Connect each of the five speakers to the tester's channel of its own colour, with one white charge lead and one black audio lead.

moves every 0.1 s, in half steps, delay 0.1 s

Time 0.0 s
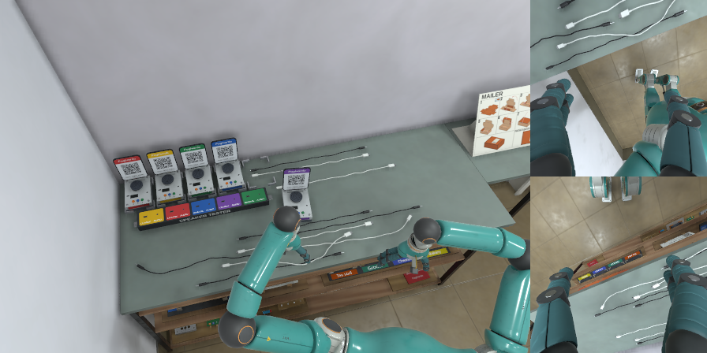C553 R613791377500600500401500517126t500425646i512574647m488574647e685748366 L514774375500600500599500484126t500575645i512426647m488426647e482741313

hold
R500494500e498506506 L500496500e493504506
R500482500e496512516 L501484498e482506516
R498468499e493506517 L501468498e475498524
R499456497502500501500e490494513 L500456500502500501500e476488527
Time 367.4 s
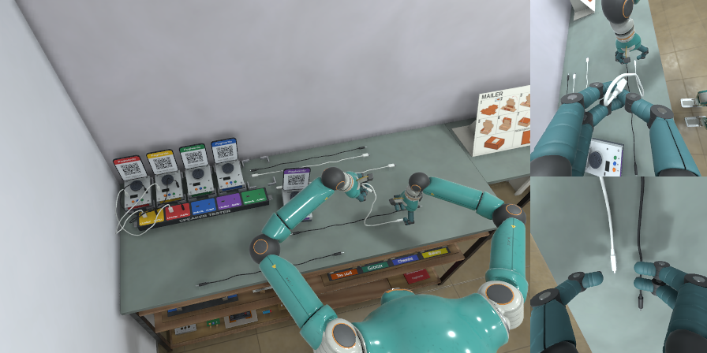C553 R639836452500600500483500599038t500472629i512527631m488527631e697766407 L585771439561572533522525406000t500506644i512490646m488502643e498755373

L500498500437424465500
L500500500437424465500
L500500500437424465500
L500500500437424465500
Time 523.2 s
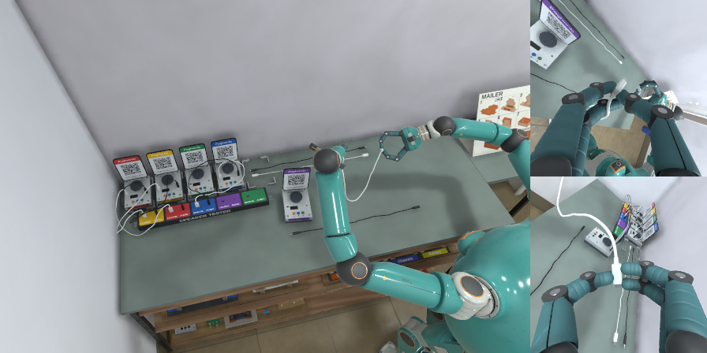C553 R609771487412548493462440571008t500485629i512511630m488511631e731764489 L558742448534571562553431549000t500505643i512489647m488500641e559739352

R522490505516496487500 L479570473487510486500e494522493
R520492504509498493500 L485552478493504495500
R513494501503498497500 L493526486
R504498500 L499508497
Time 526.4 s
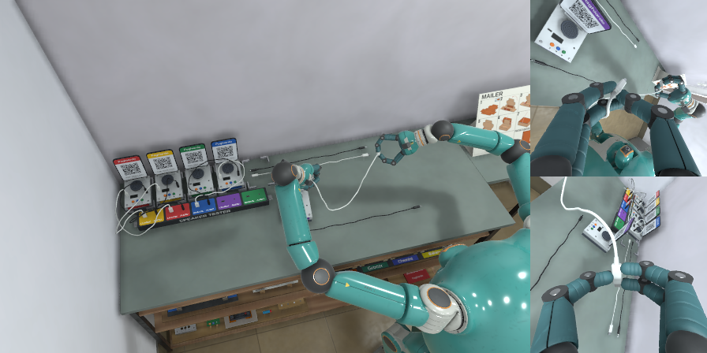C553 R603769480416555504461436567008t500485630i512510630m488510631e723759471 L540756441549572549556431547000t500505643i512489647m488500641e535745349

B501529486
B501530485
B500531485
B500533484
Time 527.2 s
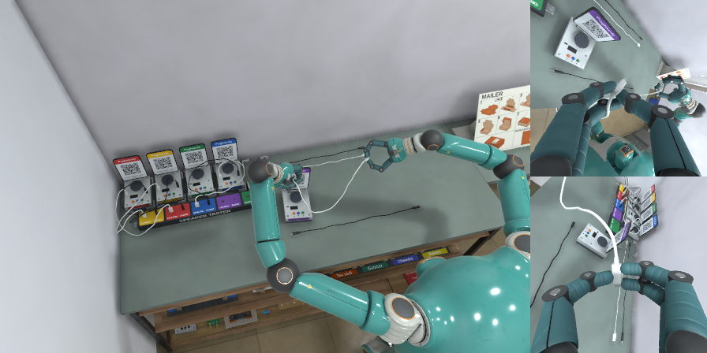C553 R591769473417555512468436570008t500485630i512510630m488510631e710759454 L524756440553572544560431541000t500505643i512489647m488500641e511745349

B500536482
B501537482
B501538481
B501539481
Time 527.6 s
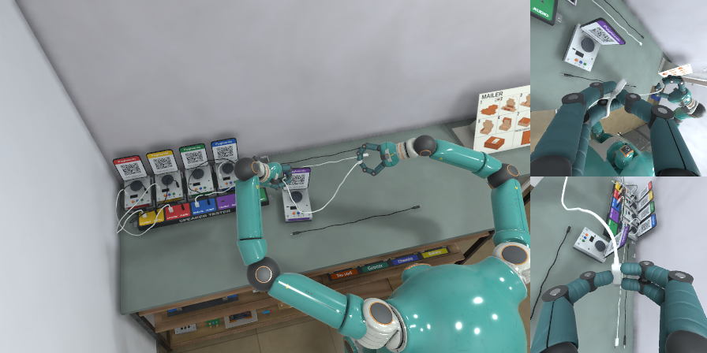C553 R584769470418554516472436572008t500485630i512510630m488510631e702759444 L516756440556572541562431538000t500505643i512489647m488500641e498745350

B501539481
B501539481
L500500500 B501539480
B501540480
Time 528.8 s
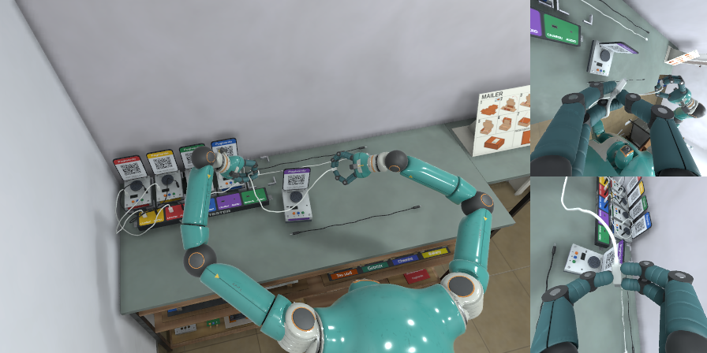C553 R559769461422555531485436576008t500485630i512510630m488510631e671759414 L487756445562572530568431526000t500505643i512489647m488500641e453745359

B501540481
B501539481
B501538481
B501538481
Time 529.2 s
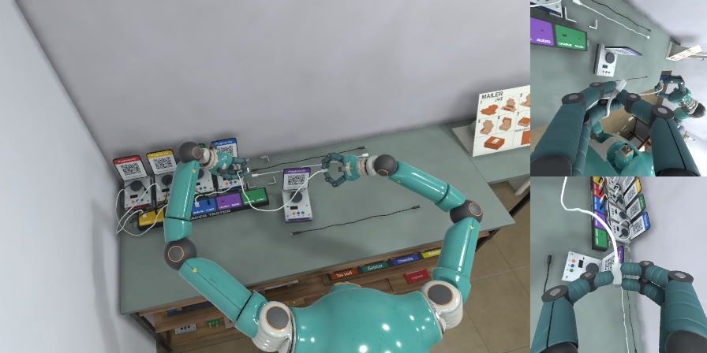C553 R550769460424555536490436576008t500485629i512510630m488510630e656759404 L476756448564572526569431521000t500505643i512489647m488500641e435745365

B500538481
B500537481
B501536482
B501536483
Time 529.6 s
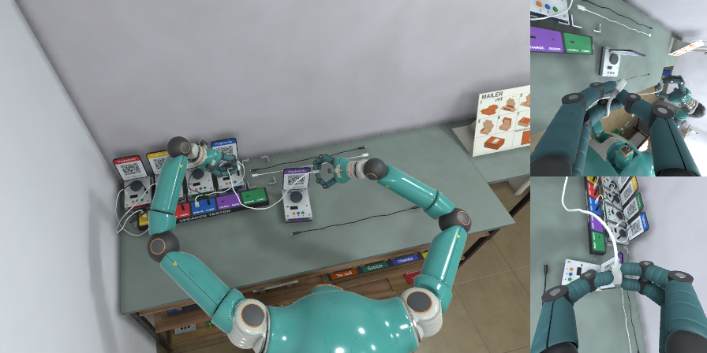C553 R542769458427555540495436577008t500485629i512510630m488510630e645759397 L468756451565572522570431517000t500505643i512489647m488500641e422745371

B501535483
B501534483
B500533484
B500532484
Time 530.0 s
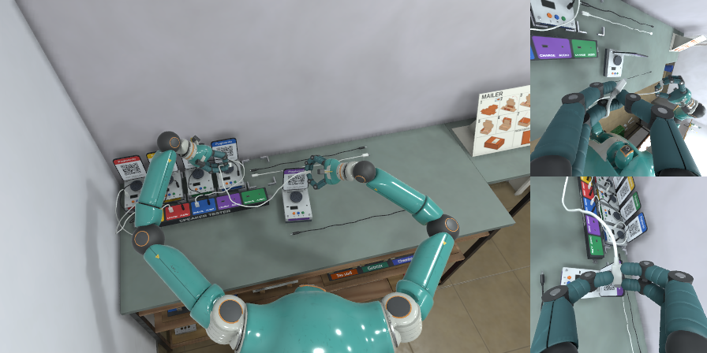C553 R535769458428555544498436577008t500485629i512510630m488510630e637759392 L461756454566572519571431514000t500505643i512489647m488500641e413745375

B500531485
B501530485
B501529486
B501527486
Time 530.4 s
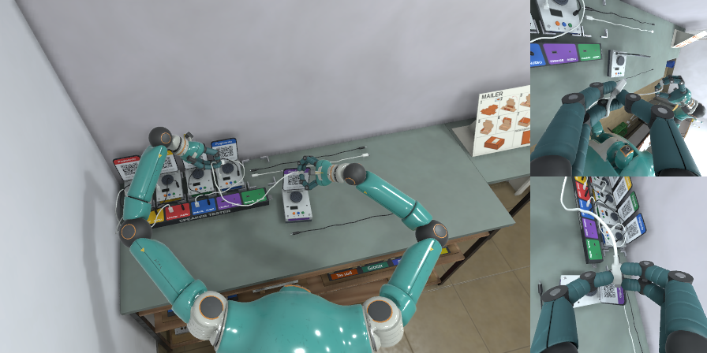C553 R528769458431555547502436577008t500485629i512510630m488510630e625759386 L454756457567572515572431510000t500505643i512489647m488500641e400745382

B500526487
B500525488
Rm500497498 B500524489
B500522489
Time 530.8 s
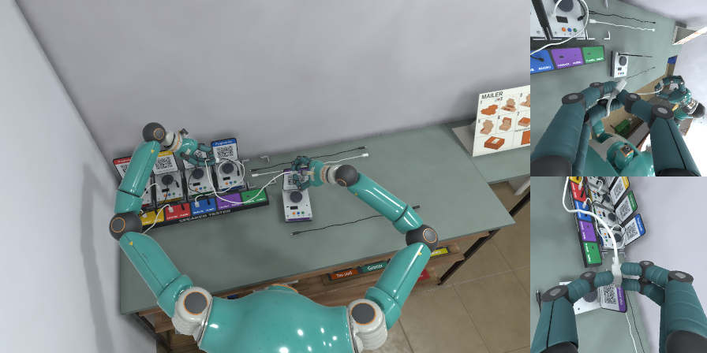C553 R523769458432555550505436577008t500485629i512510630m488510630e619759383 L449756460568572513572431508000t500505643i512489647m488500641e394745386

B500521489
B500519490
B501518491
B501516492
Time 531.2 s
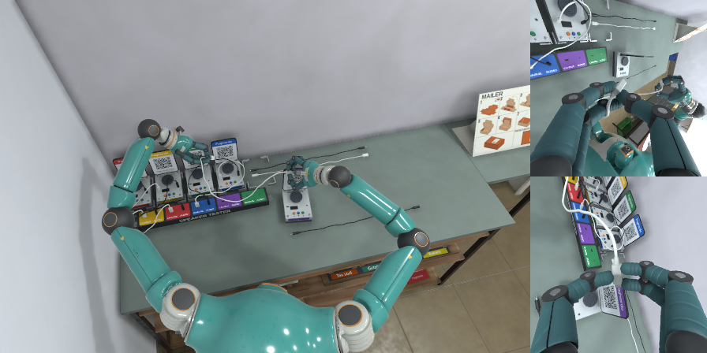C553 R519769458434555552507436577008t500485629i512510630m488511630e612759380 L445756462568572511572431505000t500505643i512489647m488500641e387745390

B500515493
B500514494
B500512494
B500510495
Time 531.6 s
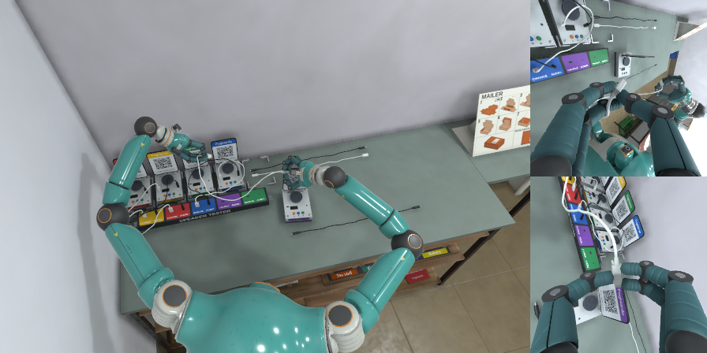C553 R516769458435555553509436577008t500485629i512510630m488511630e606759379 L442756464568572510572431504000t500505643i512489647m488500641e382745394

B500508496
B500507497
B500505497
B500504498
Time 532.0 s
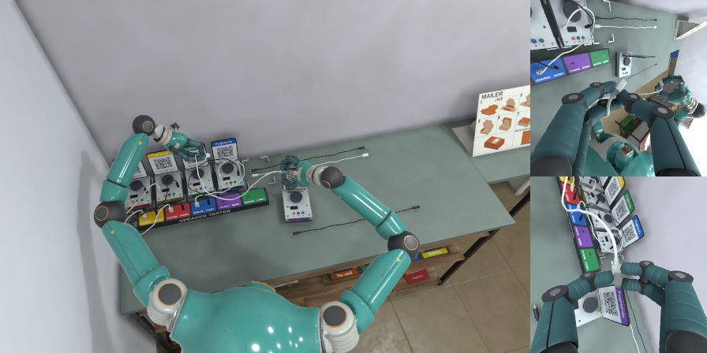C553 R514769458436555554510436576008t500485629i512510630m488511630e603759378 L440756465569572509572431503000t500505643i512489647m488500641e380745395

hold
hold
hold
R498506494 L516520503
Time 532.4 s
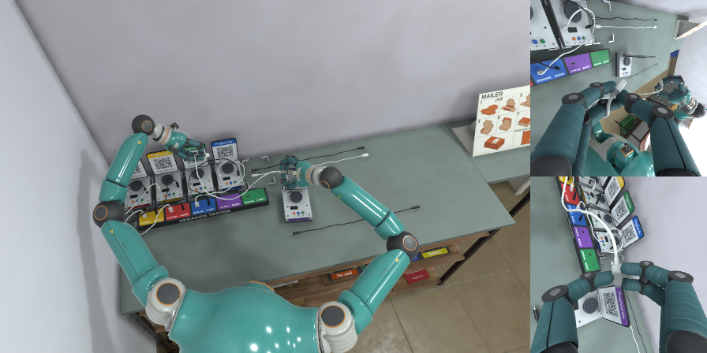C553 R514769458436555554510436576008t500485629i512510630m488511630e603759377 L440756465569572509572431503000t500505643i512489647m488500641e379745396

R492512490 L529542504501502504500
R488520485 L534550505505506515500
R486522484 L534544507511510526500
R487524481 L536542506513514531500
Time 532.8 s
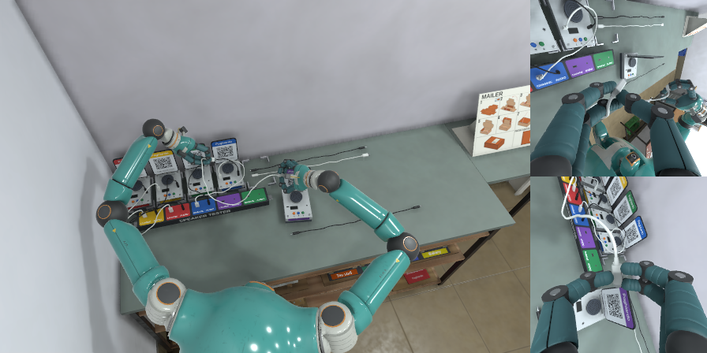C553 R512772456436555554510436576008t500485629i512510630m488511630e603759377 L445765466563577509577437499000t500505643i512489647m488500641e380747397

R486524479 L536544504513514531500
R484524480 L536546504511514532500
R484524480 L534546505510514533500
R485524482 L534546507509516531500
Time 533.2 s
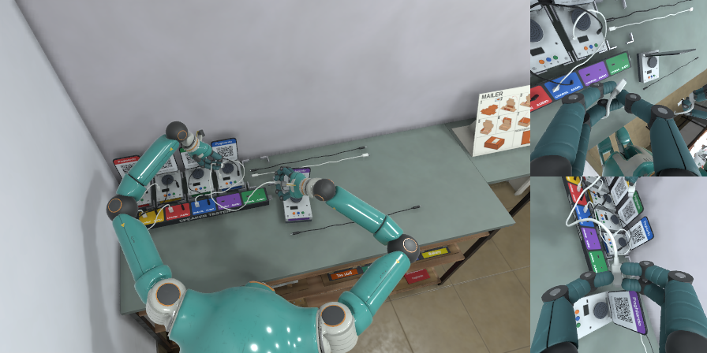C553 R508777451436555554510436576008t500485629i512510630m488511630e604762376 L453775468544589511589458485000t500505643i512489647m488500641e387747402

R487524481 L536546506509516531500
R484524480 L534546505507516531500
R484524480 L534546505505516532500
R485524482 L534548505503516533500
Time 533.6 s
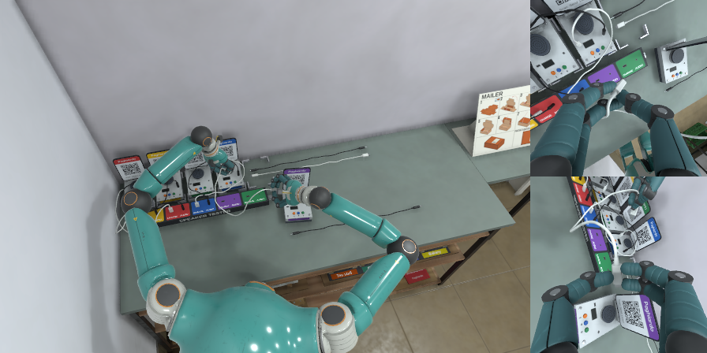C553 R505783447436555554510436576008t500485629i512510630m488511630e604764376 L460786469523597512594481471000t500505643i512489647m488500641e397747408

R485524482503500501500 L536546504503518531500
R485524482m500497499 L534548505503518531500
R484524480 L534548505503516531500
R484524480 L534548505501516532500
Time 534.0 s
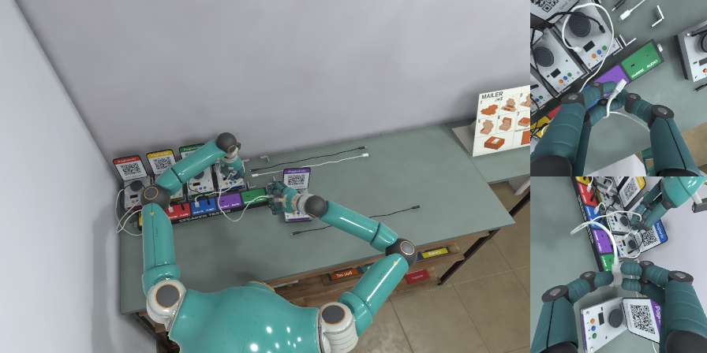C553 R502788443436554555510436576008t500485629i512510630m488511630e604768376 L467797470500599512591504459000t500505643i512489647m488500641e410748413

R487524481 L532548506499518532500
R487524481 L532548506497518533500
R485522482 L531550504496516531500
R484524480 L529552504496516531500
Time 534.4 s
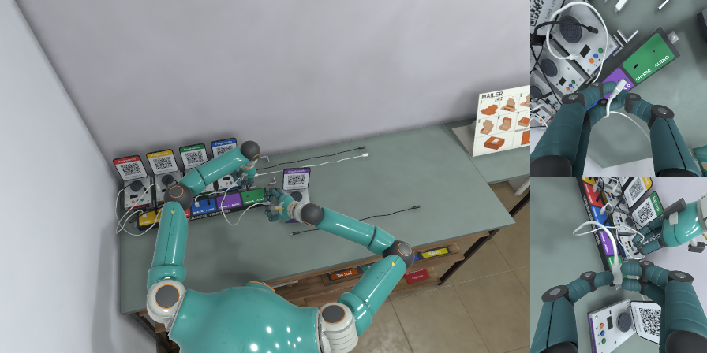C553 R498794439436554554510436576008t500485629i512510630m488511630e603773376 L474809471475596511580527446000t500505643i512489647m488500641e433752416

R487524481 L527552503494516530500
R488518485 L522548503495510521500
R492512488 L513542502500506511500
R494506496 L504524501
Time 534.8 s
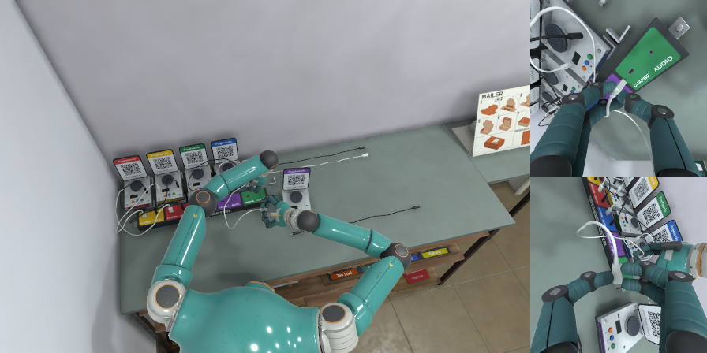C553 R496798435436554554510436576008t500485629i512510630m488511630e602776376 L478818472461592511570537439000t500505643i512489647m488500641e447757414

R497502499 L502508499
hold
hold
hold
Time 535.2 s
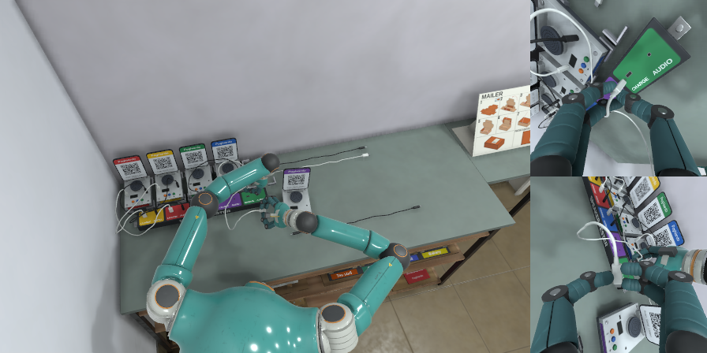C553 R495799435436554554510436576008t500485629i512510630m488511630e602777376 L479820472461591512569537438000t500505643i512489647m488500641e448759414

hold
L498512501
R500500500 L498524501498500501500
L500526500
L500520500
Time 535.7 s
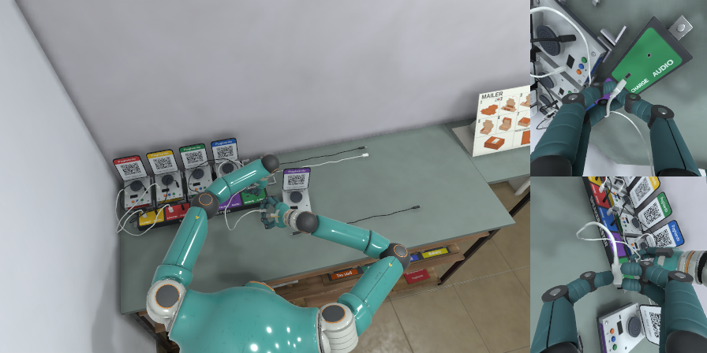C553 R495799435436554554510436576008t500485629i512510630m488511630e602777376 L478823472461591511569537438000t500505643i512489647m488500641e449761414

L500514500
L500508500
L500504500
hold
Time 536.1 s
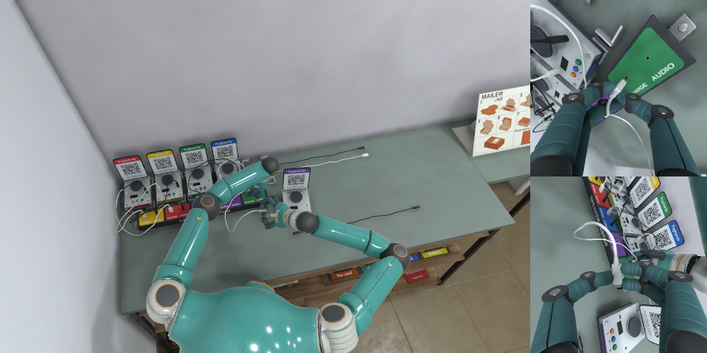C553 R495799435436554554510436576008t500485629i512510630m488511630e602777376 L478826472461591511569537438000t500505643i512489647m488500641e449762414

hold
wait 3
L498498501
hold
hold
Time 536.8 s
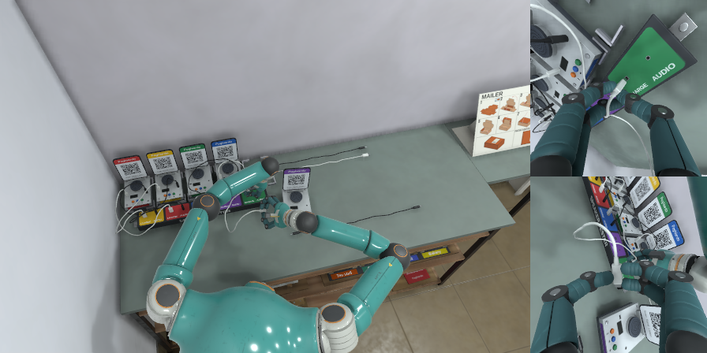C553 R495799435436554554510436576008t500485629i512510630m488511630e602777376 L478826472461591511569537438000t500505643i512489647m488500641e449763414

hold
L499506498
L499512496502502499500
L499512496
L499508498
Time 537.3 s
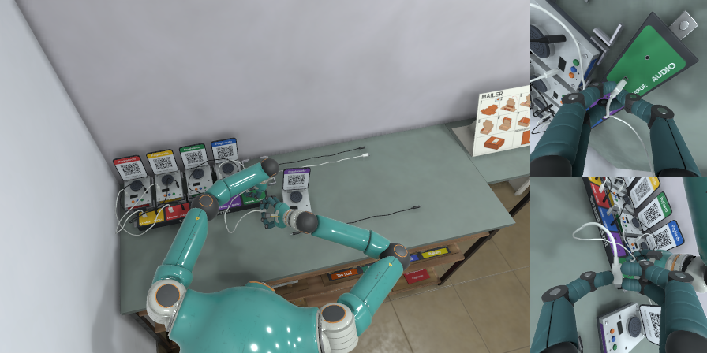C553 R495799435436554554510436576008t500485629i512510630m488511630e602777376 L478828472461591512569538438000t500505643i512489647m488500641e448763414

L499510498
L500514500
hold
L499510498498500501500
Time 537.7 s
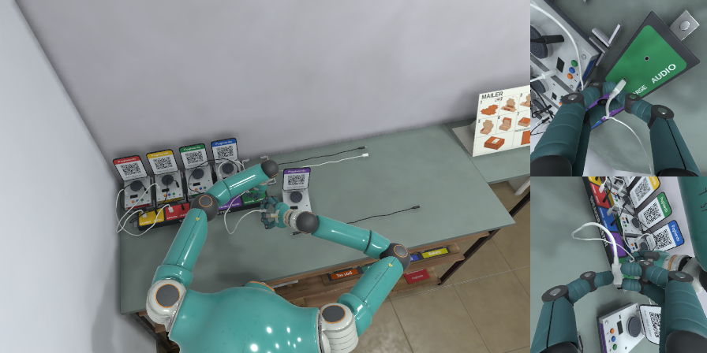C553 R495799435436554554510436576008t500485629i512510630m488511630e602777376 L478829472461591512569538438000t500504643i512489647m488500641e448763414

hold
hold
L497514499
L497518499
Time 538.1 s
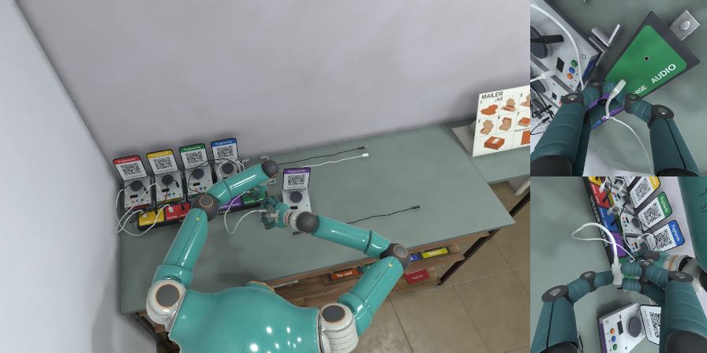C553 R495799435436554554510436576008t500485629i512510630m488511630e602777376 L478829472461591512569538438000t500504642i512489647m488500641e448764414

L499520498
L499522498
hold
hold
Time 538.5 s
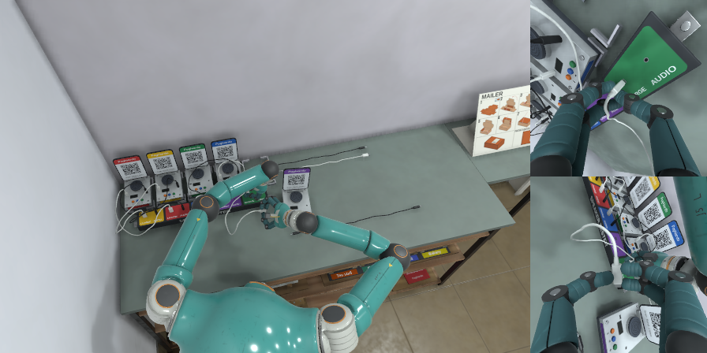C553 R495799435436554554510436576008t500485629i512510630m488511630e602777376 L478830472461591513569538438000t500502642i512488647m488499642e448764414

hold
hold
hold
L499514496
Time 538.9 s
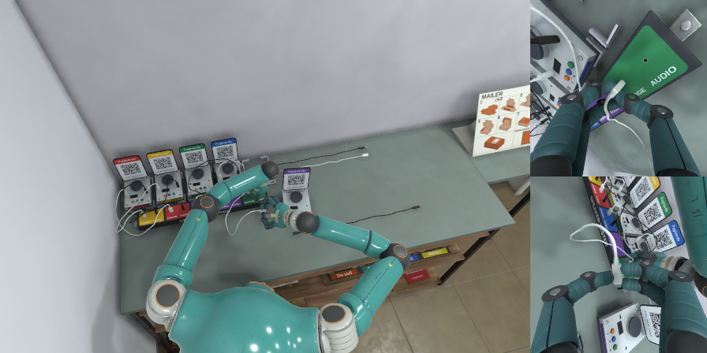C553 R495799435436554554510436576008t500485629i512510630m488511630e602777376 L478831472461591512569538438000t500502642i512488647m488499642e448765414

hold
L499514496
hold
L499508496
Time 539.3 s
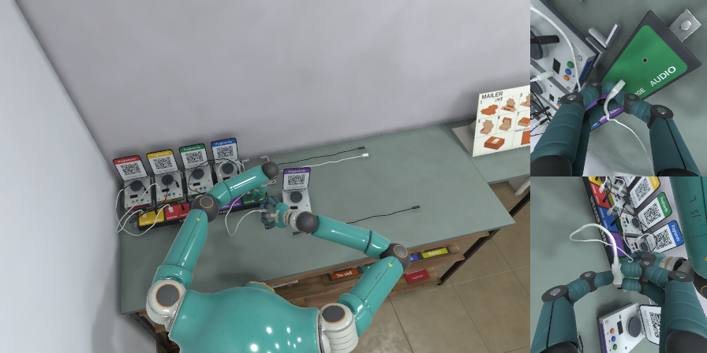C553 R495799435436554554510436576008t500485629i512510630m488511630e602777376 L478831472461591513569538438000t500502642i512488647m488499642e448765414

L499502498
L499498498
L499494498
hold
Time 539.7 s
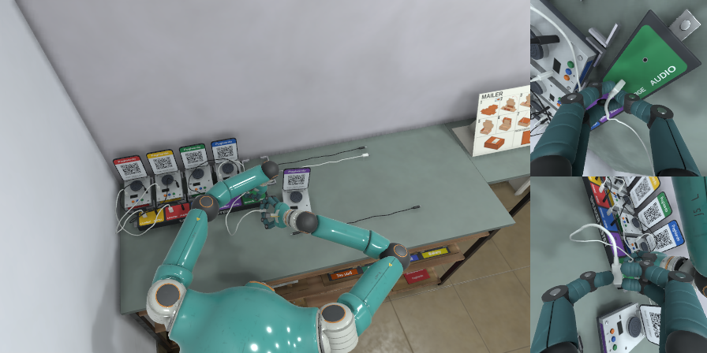C553 R495799435436554554510436576008t500485629i512510630m488511630e602777376 L478830472461591512569538438000t500503642i512488647m488500642e448764414

hold
L501500497
L501506497t500478485m500511494
Lt500486492i500520491m500504498
Lt500504500i500504497m500491503
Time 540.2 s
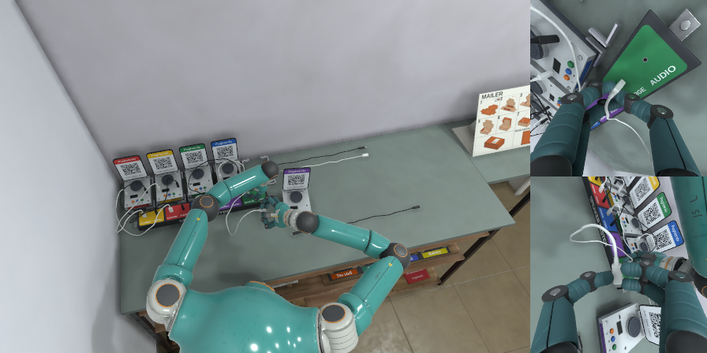C553 R495798435436554554510436576008t500485629i512510630m488511630e602777376 L478830472461591512569538438000t500503642i512488647m488500642e448764414

Lt500516503i500494499m500482505
Lt500519503i500492499m500481505
Lt500518503i500492499m500484503
Lt500508501i500494500m500493501
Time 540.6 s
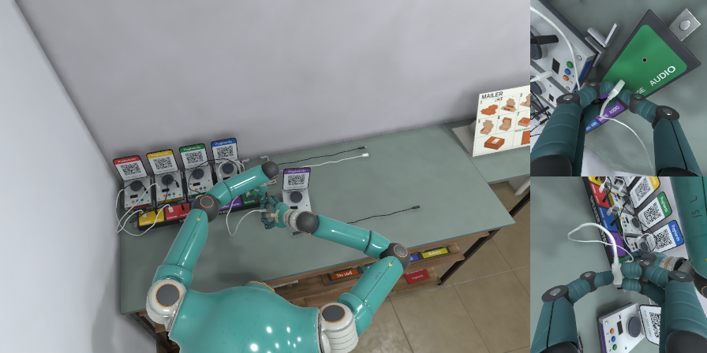C553 R495799435436554554510436576008t500485629i512510630m488511630e602777376 L478831471461591512569538438012t500514644i512484646m488486646e448765414

Li500498500m500498500
hold
Li500501500
Lt500502501
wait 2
L501486502
L503470501
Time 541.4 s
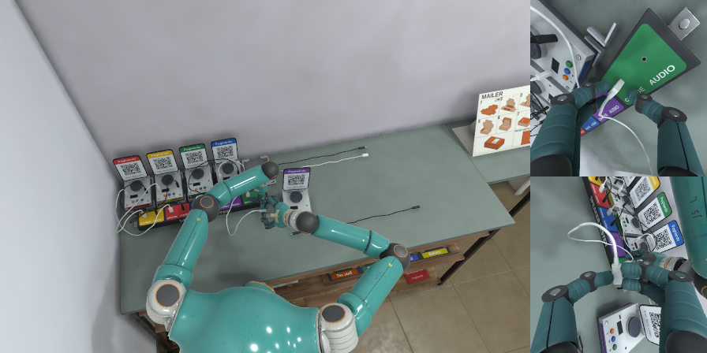C553 R495799435436554554510436576008t500485629i512510630m488511630e602777376 L478831471461591512569537438024t500521645i512480646m488479647e448765414

L507456502t500500501
L511452502t500499500
L518452504
L525456504t500496499i500503500m500504500
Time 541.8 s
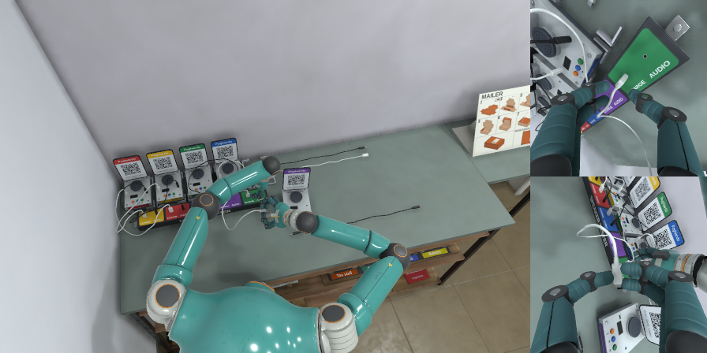C553 R495799435436554554510436576008t500485629i512510630m488511630e602777376 L480821472461591512569537438025t500522646i512480646m488479647e451759413

L524448502t500492497i500504499m500505498
L516442503501498497500t500497500i500502500m500503500
L504448501503492486500t500492498i500505499m500506499
L493458498506486475500t500486494i500511496m500511496
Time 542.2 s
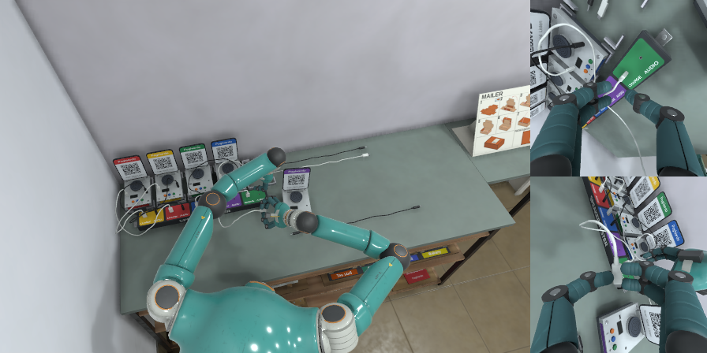C553 R496799435436554554510436576008t500485629i512510630m488511630e602777376 L485811472462592512569537438016t500516644i512482646m488483646e455755412

L487462498506484468500t500498500i500502500m500502500
L487462498505484466500t500506502i500497501m500496501
L488464496503482467500i500494503
L485464495501482468500
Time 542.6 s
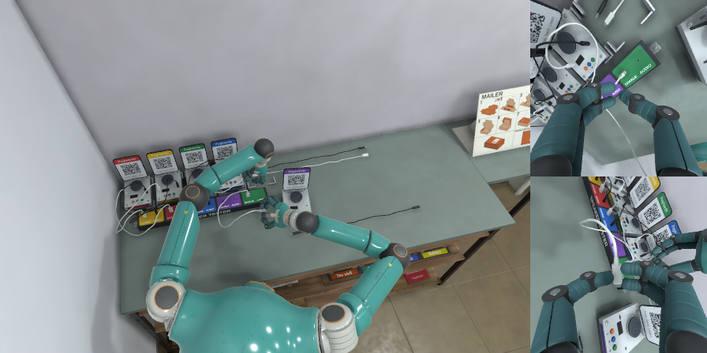C553 R495799435436554554510436576008t500485629i512510630m488511630e602777376 L483802472481597513582523448007t500512643i512487645m488488645e439749415

L483464495501482468500
L483464495499482468500
L483466493497484469500
Ri500495497m500497499 L481466494497484469500
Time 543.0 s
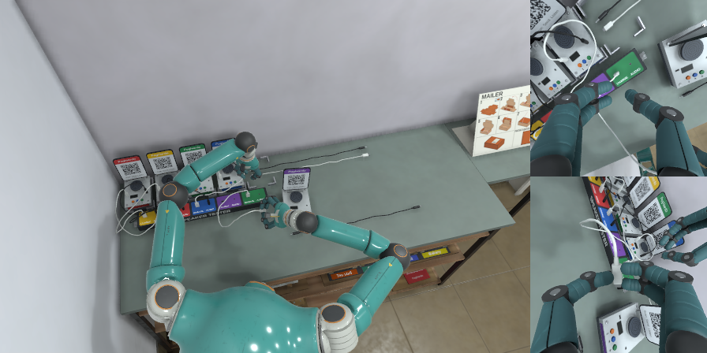C553 R495799435436554554510436576008t500485629i512510630m488511630e602777376 L480794471503599513592502461017t500518645i512483647m488483646e423747415

L481466494497482467500
L480468492495482468500
L480468490493484469500
R499498503 L480470490493484469500
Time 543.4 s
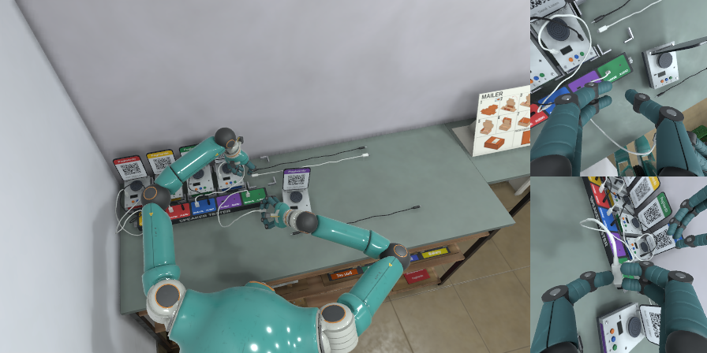C553 R495799435436554554510436576008t500485629i512510630m488511631e602777376 L476786469525596512594479473017t500518645i512483647m488483646e409748412

R490490520 L480470490493484469500
R481478541 L479470488490486467500
R473468561 L476470487489486468500
R469462573 L478472487489486468500
